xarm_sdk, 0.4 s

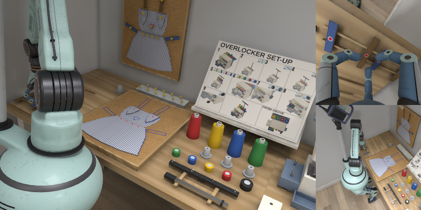R 191 364 23, 0 -1 -100, 5 100 -1, 38, tips 0 -27 133, 24 13 132, -23 13 133. Base. Camera -525 -574 668, 78 40 -49, 50 -86 9
arm.set_servo_cartesian([191.0, 363.8, 22.6, -179.4, 0.0, 177.0])
arm.set_gripper_position(226)
arm.move_thumb(0.0, -27.2, 132.7)
arm.move_index(23.6, 13.1, 132.4)
arm.move_middle(-23.0, 13.3, 132.8)
base.move(0.0, 0.0, 0.0)

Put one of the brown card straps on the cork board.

arm.set_servo_cartesian([190.8, 365.7, 19.3, -179.7, -0.2, 177.2])
arm.set_gripper_position(225)
arm.move_thumb(0.0, -26.4, 132.6)
arm.move_index(23.8, 13.1, 132.5)
arm.move_middle(-23.1, 13.7, 132.8)
base.move(0.1, 0.0, 0.0)
